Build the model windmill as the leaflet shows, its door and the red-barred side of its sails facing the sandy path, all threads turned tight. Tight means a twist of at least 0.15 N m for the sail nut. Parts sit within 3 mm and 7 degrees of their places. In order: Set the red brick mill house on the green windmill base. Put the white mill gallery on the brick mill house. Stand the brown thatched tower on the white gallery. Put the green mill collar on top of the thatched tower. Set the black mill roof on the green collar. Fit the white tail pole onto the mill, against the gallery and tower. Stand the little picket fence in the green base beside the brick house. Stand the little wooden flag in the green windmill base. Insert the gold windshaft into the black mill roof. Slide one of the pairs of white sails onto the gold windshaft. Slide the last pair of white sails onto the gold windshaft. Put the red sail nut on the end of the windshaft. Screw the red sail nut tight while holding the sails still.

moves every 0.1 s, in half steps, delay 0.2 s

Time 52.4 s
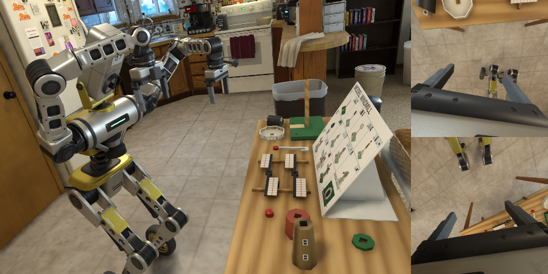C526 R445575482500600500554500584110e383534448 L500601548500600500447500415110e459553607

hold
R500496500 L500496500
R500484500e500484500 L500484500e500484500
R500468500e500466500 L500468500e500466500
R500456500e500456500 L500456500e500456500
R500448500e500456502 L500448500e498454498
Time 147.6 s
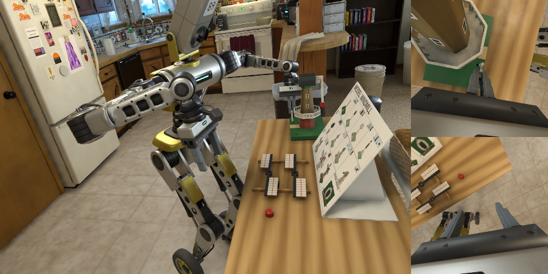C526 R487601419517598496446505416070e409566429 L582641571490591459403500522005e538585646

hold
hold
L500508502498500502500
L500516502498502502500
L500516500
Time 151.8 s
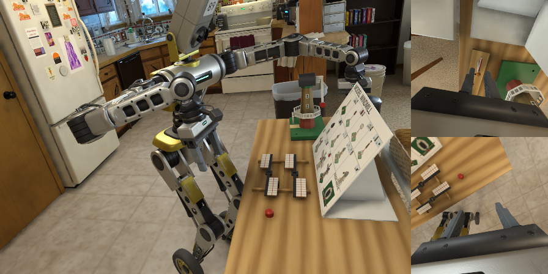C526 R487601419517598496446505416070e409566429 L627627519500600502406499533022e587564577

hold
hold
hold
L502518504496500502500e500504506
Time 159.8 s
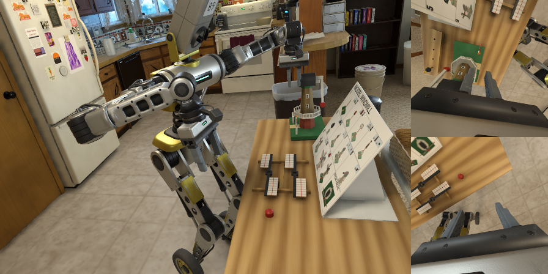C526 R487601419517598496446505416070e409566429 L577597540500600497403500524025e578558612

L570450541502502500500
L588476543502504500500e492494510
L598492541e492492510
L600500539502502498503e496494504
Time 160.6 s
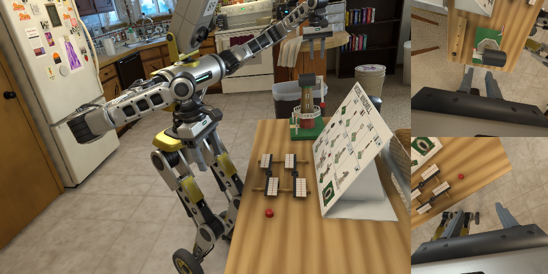C526 R487601419517598496446505416070e409566429 L608577557499600499404499528028e576554614

L568582509
L552594499502502498500
L542602494502502498500
L538604492
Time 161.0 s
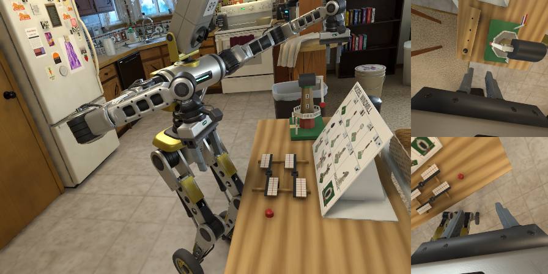C526 R487601419517598496446505416070e409566429 L625588561499600499405499530028e578556611

L536604492500502498500e510512484
L536604492500504498500
L534600492
L530594492502502498500
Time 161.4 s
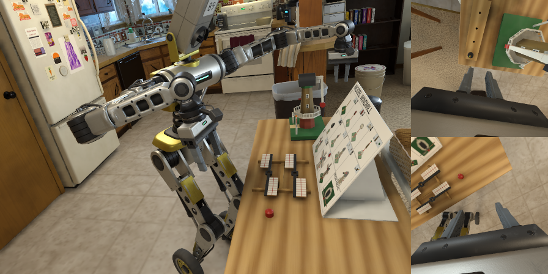C526 R487601419517598496446505416070e409566429 L633610560499600500405499532028e580560608

L524574496
L518550496
L510526498
hold
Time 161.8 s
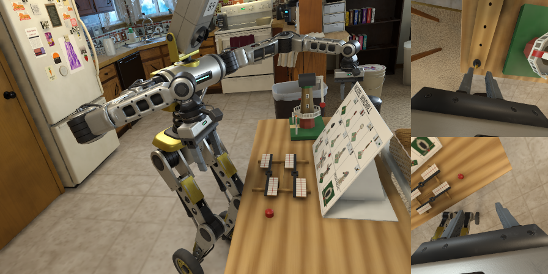C526 R487601419517598496446505416070e409566429 L640629558500600501406499533028e583564601

hold
hold
hold
L500518500
L500534500498502500500
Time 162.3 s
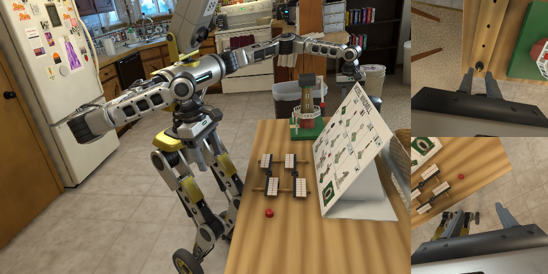C526 R487601419517598496446505416070e409566429 L641632558500600500406500533028e584565600

L500540500
L500534500
L500520500
L500508500
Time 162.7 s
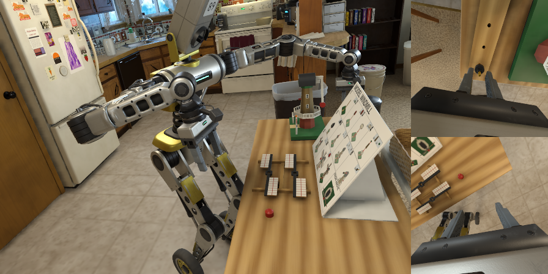C526 R487601419517598496446505416070e409566429 L641637558500600500406500534028e584567600

hold
hold
L500500500500500502472
hold
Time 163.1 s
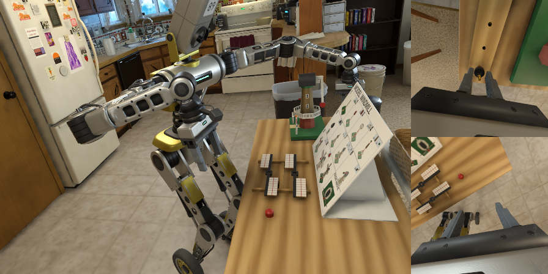C526 R487601419517598496446505416070e409566429 L641641558500600500406500534028e584568599

hold
hold
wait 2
L500500500500500498500
L500496500502500498500
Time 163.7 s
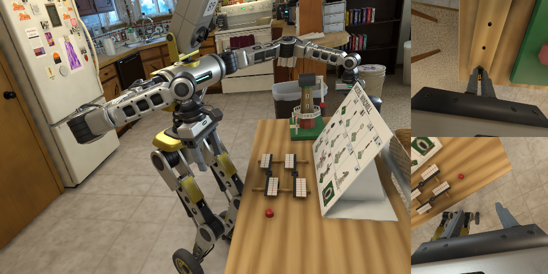C526 R487601419517598496446505416070e409566429 L641641558499600500406499534009e584568599

L500484500
L500472500
L500466500
L500468500e496484504
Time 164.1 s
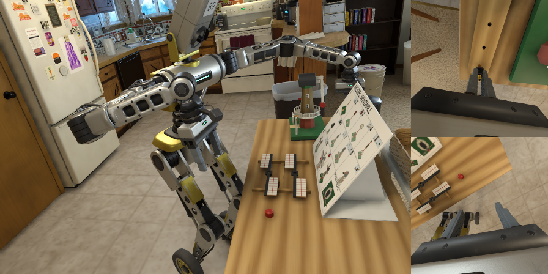C526 R487601419517598496446505416070e409566429 L641639558500600501406500534009e584568599

L500480500
hold
hold
L500494500
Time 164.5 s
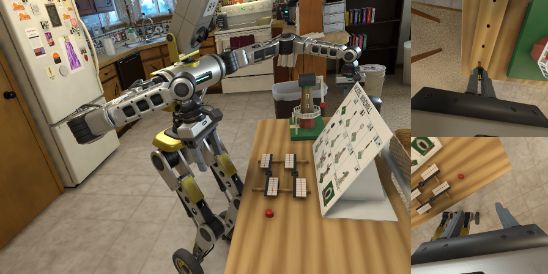C526 R487601419517598496446505416070e409566429 L641633558500600501406500534009e584565600

L500490500
L500492500
hold
hold
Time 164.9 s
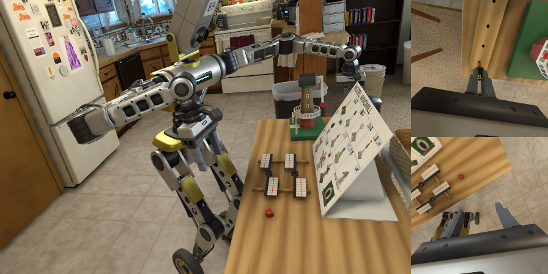C526 R487601419517598496446505416070e409566429 L641632558500600500406500534009e584565600

hold
B498500506
B494500516
B489500528
R500498502 L498500504 B485499539
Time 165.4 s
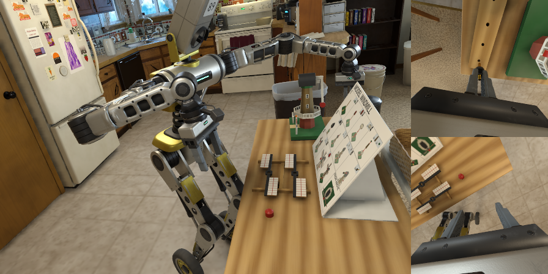C526 R488601420517598496447506416070e409566429 L641632559500600501406500534009e583565601

B481499549
R502500500 L500498502 B478499557
R502500502 L500498502 B475499565
L500500502500498500500 B473498571
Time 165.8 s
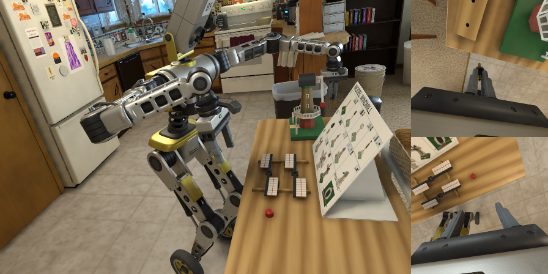C526 R499601429517598498459506409070e418566428 L632632587500600501402500521009e572565618

B471498575
B471498577
B471498578
B471498577
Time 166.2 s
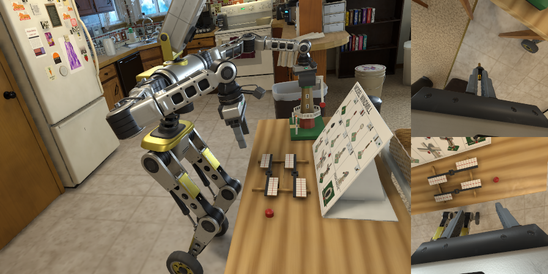C526 R513601444517598501476505403070e436566428 L613632625500600501400500501009e545565647

L498498500 B472498574
B474498569
B476498562
L502500498 B479499554
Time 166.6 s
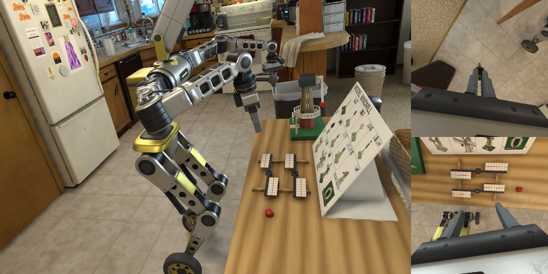C526 R527601469516598506502505400070e454566432 L576632670500600500403500475009e510565671

B483500546
L502500498 B487500536
R500500498 B491500524
L502500498 B495500513
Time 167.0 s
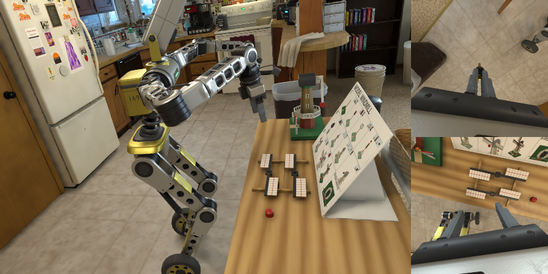C526 R532601485515598508518505402070e467566438 L549632691500600500408500460009e481565682

L504500498
hold
R500500498
hold
